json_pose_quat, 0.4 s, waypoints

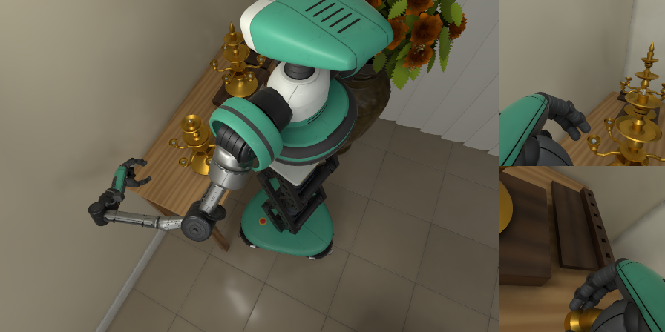R 436 -463 789, -1 1 -100, 96 -29 -1, 21, tips 16 24 124, 23 58 124, 6 63 126, -10 43 56, -22 42 51. L 350 422 1055, -9 -74 -67, -85 41 -34, 43, tips 15 -17 124, 24 -76 126, 7 -75 126, -10 -40 66, -21 -39 60. Base. Camera -317 461 2022, 36 -28 -89, -74 -67 -9
{"right": {"position": [0.436, -0.463, 0.789], "rotation": [0.005, -0.804, -0.594, 0.000], "gripper": 0.021, "thumb": [0.016, 0.024, 0.124], "index": [0.023, 0.058, 0.124], "middle": [0.006, 0.063, 0.126], "ring": [-0.010, 0.043, 0.056], "little": [-0.022, 0.042, 0.051]}, "left": {"position": [0.350, 0.422, 1.055], "rotation": [0.233, 0.429, -0.807, 0.333], "gripper": 0.043, "thumb": [0.015, -0.017, 0.124], "index": [0.024, -0.076, 0.126], "middle": [0.007, -0.075, 0.126], "ring": [-0.010, -0.040, 0.066], "little": [-0.021, -0.039, 0.060]}, "base": [0.000, 0.000, 0.000]}

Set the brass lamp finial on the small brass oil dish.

{"right": {"position": [0.401, -0.432, 0.829], "rotation": [-0.036, -0.801, -0.598, -0.016], "gripper": 0.007, "thumb": [0.015, 0.043, 0.119], "index": [0.022, 0.054, 0.123], "middle": [0.006, 0.049, 0.119], "ring": [-0.010, 0.044, 0.055], "little": [-0.021, 0.041, 0.051]}, "left": {"position": [0.349, 0.423, 1.055]}}
